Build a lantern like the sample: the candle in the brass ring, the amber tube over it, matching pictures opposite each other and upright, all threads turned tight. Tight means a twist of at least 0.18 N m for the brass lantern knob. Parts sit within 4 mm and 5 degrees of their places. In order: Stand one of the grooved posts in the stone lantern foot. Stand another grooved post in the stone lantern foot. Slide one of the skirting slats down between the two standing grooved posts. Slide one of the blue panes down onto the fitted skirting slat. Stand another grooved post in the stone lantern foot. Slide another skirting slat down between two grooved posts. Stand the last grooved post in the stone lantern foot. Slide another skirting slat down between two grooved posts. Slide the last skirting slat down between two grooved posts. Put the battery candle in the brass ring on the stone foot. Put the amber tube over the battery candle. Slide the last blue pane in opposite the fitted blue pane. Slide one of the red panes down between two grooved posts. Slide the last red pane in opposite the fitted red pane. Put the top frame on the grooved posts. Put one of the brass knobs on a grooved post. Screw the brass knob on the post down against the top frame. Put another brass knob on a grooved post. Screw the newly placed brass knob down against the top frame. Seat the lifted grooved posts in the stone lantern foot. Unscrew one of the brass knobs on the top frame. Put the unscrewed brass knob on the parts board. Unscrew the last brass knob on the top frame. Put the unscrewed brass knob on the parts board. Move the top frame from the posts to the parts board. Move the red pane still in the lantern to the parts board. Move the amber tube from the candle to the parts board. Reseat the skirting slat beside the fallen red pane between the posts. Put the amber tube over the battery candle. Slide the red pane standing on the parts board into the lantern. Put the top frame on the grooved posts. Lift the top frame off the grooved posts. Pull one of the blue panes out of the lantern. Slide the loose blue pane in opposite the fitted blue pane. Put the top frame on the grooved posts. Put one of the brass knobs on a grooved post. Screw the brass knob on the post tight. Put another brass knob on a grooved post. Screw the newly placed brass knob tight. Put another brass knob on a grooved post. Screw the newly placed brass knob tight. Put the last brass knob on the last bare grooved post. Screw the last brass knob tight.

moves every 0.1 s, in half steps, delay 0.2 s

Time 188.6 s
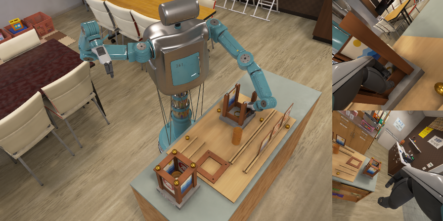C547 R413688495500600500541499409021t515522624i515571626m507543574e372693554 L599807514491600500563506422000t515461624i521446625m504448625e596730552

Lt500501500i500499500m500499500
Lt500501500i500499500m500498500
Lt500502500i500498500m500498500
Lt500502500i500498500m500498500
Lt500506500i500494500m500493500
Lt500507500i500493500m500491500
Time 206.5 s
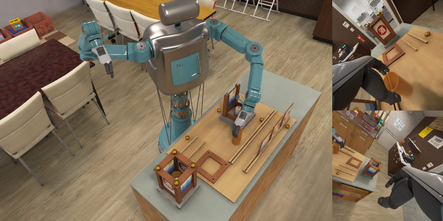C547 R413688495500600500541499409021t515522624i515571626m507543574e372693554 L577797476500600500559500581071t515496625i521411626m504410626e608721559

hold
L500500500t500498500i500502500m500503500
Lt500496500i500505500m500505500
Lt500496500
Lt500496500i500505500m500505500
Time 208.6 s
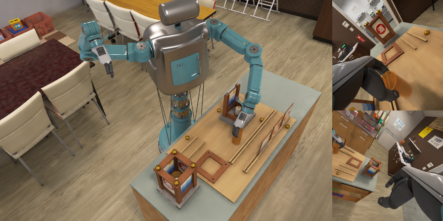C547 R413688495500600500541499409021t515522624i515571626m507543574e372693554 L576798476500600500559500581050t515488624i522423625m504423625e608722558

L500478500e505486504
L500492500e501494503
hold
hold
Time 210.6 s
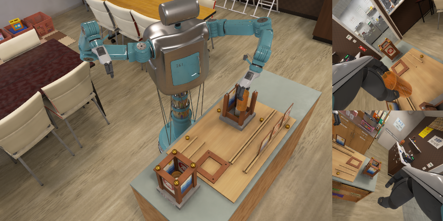C547 R413688495500600500541499409021t515522624i515571626m507543574e372693554 L580734490501600500568499573050t515488625i522423625m504424625e619691573

L522500597500508500500
L522542590502508501500
L518574574502508501500e526534566
L513596555502506501500e518534552
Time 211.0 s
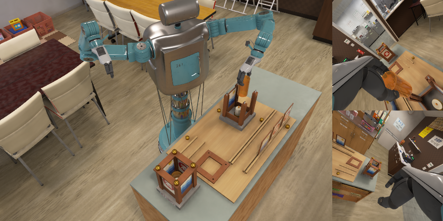C547 R413688495501600500541499409021t515522624i515571626m507543574e372693554 L584728509502600500572499569050t515488625i522423625m504424625e625688588

L507604542502506501500
L507608533502506501500
L506608528501506498500
L506604522501506498500
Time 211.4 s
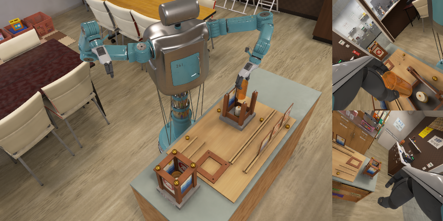C547 R413688495500600500541499409021t515522624i515571626m507543574e372693554 L587748520501600501576499565050t515488625i522423625m504424625e630696600

L505600515
L503596508500502500500e499528491
L501592503e498526484
L500582500e497528481
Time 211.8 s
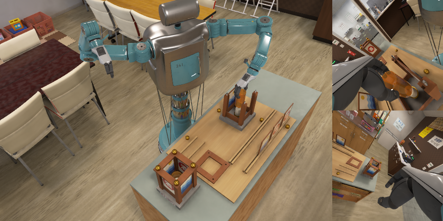C547 R413688495500600500541499409021t515522624i515571626m507543574e372693554 L588770524502600501578498563050t515488625i522423625m504424625e631705602

L500572500e497526486
L500542500
L498514499
hold
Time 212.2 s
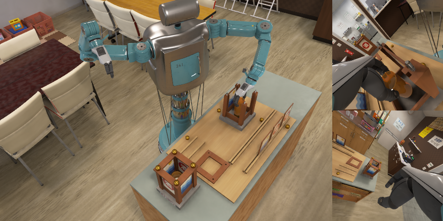C547 R413688495500600500541499409021t515522624i515571626m507543574e372693554 L588787524502600501578498562050t515488625i522423625m504424625e630711599

L500498500
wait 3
L500504500i499504500m501502500
L500508500
L499510502
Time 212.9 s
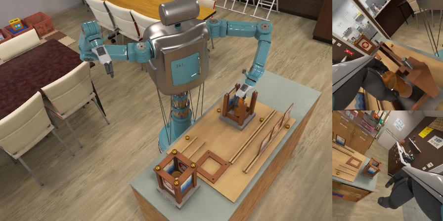C547 R413688495500600500541499409021t515522624i515571626m507543574e372693554 L588788524502600501578498562050t515488625i522423625m504424625e630711598

L501510503
hold
L500502500
hold
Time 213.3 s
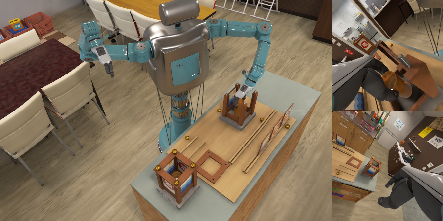C547 R413688495500600500541499409021t515522624i515571626m507543574e372693554 L588790524502600501578498562050t515488625i521422625m504423626e630712598

hold
hold
L500506500
L500510500
hold
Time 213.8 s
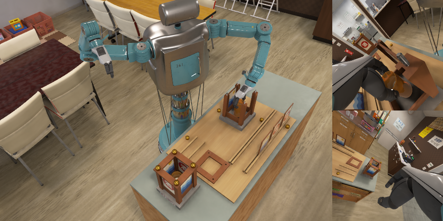C547 R413688495500600500541499409021t515522624i515571626m507543574e372693554 L588790524502600501578498563050t515488625i521422625m504423626e630712598

hold
L500500500
hold
Lt500495500i500503500
Lt500498500i500501500m500501500
Lt500501500i500499500m500499500
Lt500501500m500498500
Lt500502500i500498500m500498500
Lt500502500i500497500m500497500
Lt500505500i500493500m500493500
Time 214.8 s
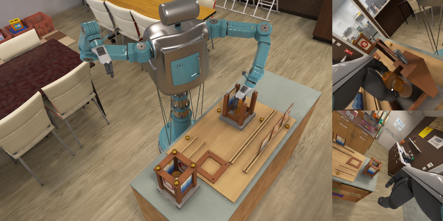C547 R413688495500600500541499409021t515522624i515571626m507543574e372693554 L588791524502600501578498562053t515490625i521421626m504422626e630713598

Lt500504500m500493500
Lt500502500
hold
Lt500499500
